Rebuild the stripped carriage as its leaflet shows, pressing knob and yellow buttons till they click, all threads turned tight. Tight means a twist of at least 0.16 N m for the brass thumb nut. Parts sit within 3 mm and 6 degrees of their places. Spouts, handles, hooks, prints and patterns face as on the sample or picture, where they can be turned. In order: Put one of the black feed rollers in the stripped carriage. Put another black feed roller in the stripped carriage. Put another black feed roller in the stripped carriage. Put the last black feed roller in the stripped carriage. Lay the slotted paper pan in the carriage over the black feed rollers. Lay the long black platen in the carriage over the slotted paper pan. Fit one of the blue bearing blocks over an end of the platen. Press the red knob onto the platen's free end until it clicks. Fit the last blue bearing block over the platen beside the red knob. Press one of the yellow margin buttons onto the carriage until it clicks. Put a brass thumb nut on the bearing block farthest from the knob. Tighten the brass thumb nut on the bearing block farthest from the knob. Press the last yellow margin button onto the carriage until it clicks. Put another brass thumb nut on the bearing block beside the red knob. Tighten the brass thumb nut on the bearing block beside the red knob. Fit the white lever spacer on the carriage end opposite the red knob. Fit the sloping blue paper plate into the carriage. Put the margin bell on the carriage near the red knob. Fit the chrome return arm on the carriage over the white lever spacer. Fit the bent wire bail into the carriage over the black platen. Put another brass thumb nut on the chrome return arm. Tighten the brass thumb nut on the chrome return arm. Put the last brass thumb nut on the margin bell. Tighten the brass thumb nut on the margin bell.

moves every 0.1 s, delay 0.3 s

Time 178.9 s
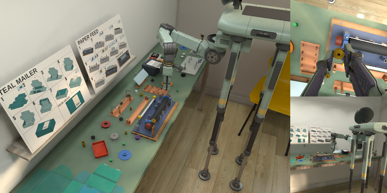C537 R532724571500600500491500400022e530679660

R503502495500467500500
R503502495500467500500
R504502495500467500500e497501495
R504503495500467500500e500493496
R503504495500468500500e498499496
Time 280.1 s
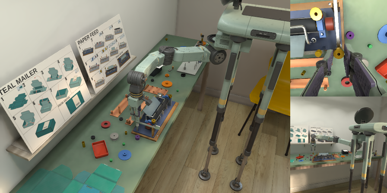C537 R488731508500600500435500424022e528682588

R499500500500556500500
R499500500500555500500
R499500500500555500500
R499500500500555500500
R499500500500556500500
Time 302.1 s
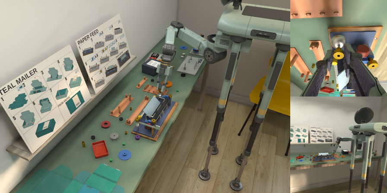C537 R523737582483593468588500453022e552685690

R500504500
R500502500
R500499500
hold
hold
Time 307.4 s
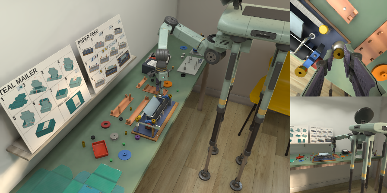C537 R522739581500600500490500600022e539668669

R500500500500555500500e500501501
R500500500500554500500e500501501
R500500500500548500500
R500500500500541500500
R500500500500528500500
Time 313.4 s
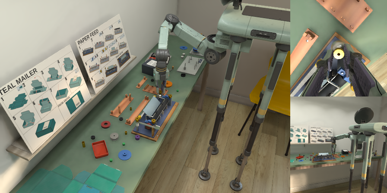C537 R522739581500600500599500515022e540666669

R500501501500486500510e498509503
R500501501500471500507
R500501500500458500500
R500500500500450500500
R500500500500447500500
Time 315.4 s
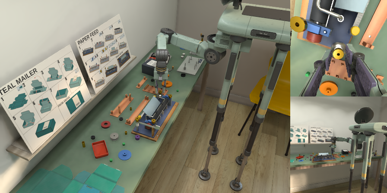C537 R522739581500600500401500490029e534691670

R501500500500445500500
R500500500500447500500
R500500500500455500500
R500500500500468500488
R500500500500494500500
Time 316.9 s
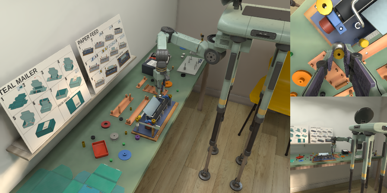C537 R522739581500600500404500473022e535685670

R499500500500554500500
R499500500500555499500
R500500500500554500500
R500500500500554500500
R500500501500555500500e504487500
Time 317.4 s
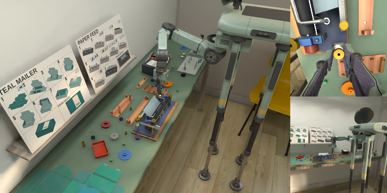C537 R522739581500600500427500568022e537677670

R500500501500554500500
R500500501500555500500
R500500501500554500500e502495500
R500500501500555500500e500503501
R500500501500553500500
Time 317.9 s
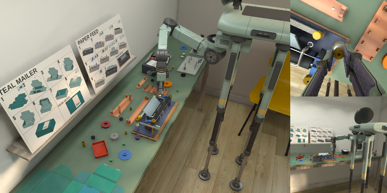C537 R522740581500600500519500598022e539669669

R500500500500552500500
R500500500500545500500
R500500500500535500500e503491499
R500500501500520500500
hold
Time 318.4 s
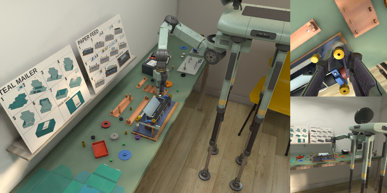C537 R522740581500600500593500537022e540664668

R501500500500501500500
hold
hold
R500500500500486500510
R500500500500471500507
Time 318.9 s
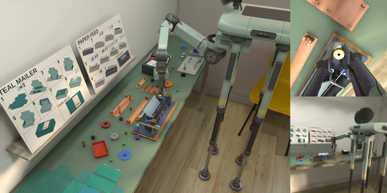C537 R522740581500600500599500513022e541663668

R500500500500459500500
R500500500500450500500
R500500500500446500500
R500500500500445500500e495518504
R500500500500445500500
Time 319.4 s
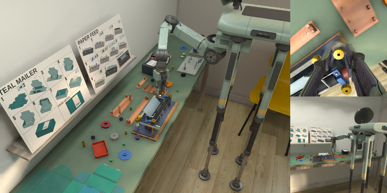C537 R522740581500600500576500565029e539668669

R500500500500446500500
R500501500500447501500
R500500500500446500500e496517501
R500500500500446500500
R500500500500446500500
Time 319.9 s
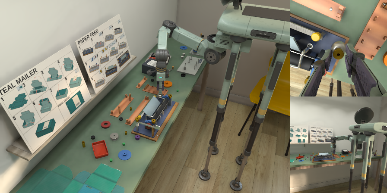C537 R522740581500600500485500599029e537677670

R501500500500446500500
R500500499500447500500
R500501500500445500500
R500500500500446500500
R500500500500445500500e497514498
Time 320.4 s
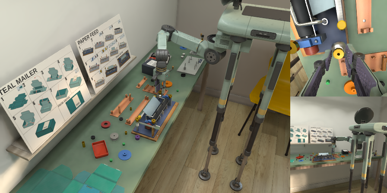C537 R522740581500600500408500539029e535685670

R500500500500445501500
R500500500500447501500
R500500500500446500500
R500500500500446500500
R500500500500448500500e501493500
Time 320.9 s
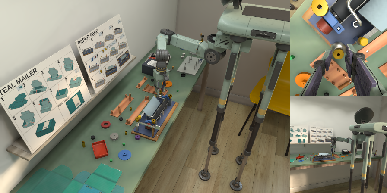C537 R522740581500600500419499442029e534691670

R500500500501456500500
R500500500501466500488
R500500500500493500500
R500500500500521500500
R500500500500540500500
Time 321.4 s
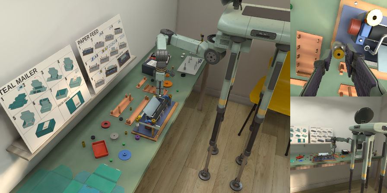C537 R522740581500600500491500400029e534691670

R500500500500550500500
R500500500500553500500
R500500500500555500492
R500500500500555500500
R500500500500555500500
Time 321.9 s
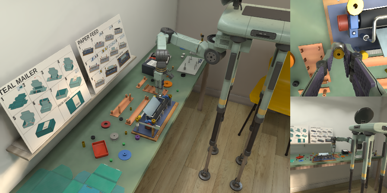C537 R522740581500600500429500430022e535686670

R500500500500554500500
R500500500500555500500
R500500500500554500504e503489501
R500500500500554500500
R500500500500554500500
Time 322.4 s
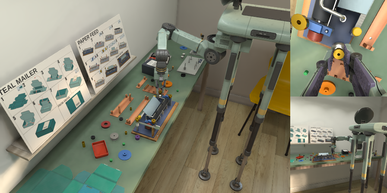C537 R522740581500600500403500524022e536678670

R500500500500555500500
R500500500500555500500
R500500500500554500500
R500500500500555500500e501496499
R500500500500555500500e499504501
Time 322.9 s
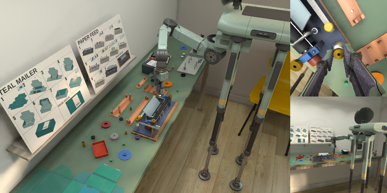C537 R522740581500600500469500595022e538671670

R500500500500555500500
R500500500500555500500e499502500
R500500500500554500500e498505500
R500500500500552500500
R500500500500545500500
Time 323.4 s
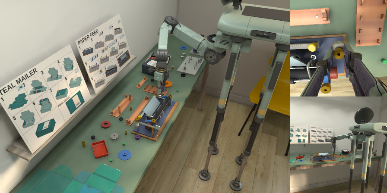C537 R522740581500600500565500576022e539669669

R500500500500535500500
R500500500500498500500
hold
R500500500500493500500
hold
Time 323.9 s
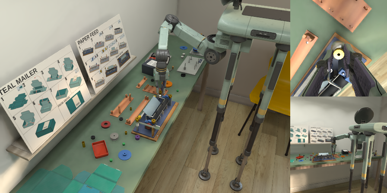C537 R522740581500600500596500527022e540666669

hold
R500499500500507500500
R500499500500513500500
R500499500500514500500
R500499500500512500500
R500499500500508500500
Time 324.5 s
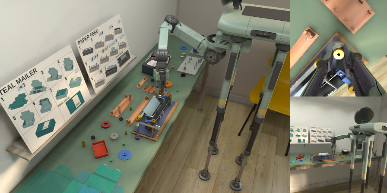C537 R522740581500600500597500526022e540665668

hold
hold
R500499500500501500510
R500499500500501500508
hold
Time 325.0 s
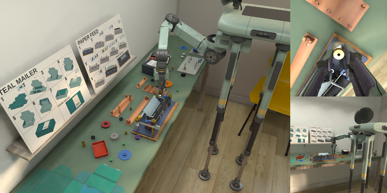C537 R522740581500600500599500513022e540664668

hold
hold
hold
R501490499500499500500
R502478496500497500520
R505465485500489500500e495498491
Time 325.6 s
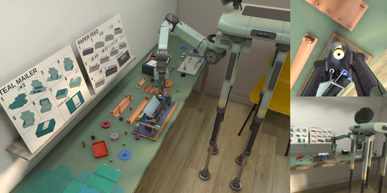C537 R522739581500600500599500512030e540664668

R509456474500480500500e485507482
R511456470500477500500e484503475
R511462471500478500500
R509471477500482500500
R506482485500488499500
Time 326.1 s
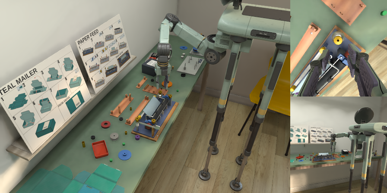C537 R525723573499600500595501532047e537663662

R503492493
hold
hold
hold
hold
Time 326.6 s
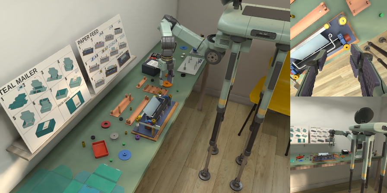C537 R529712565500600500585500552050e535660655

hold
R500501500
hold
hold
hold
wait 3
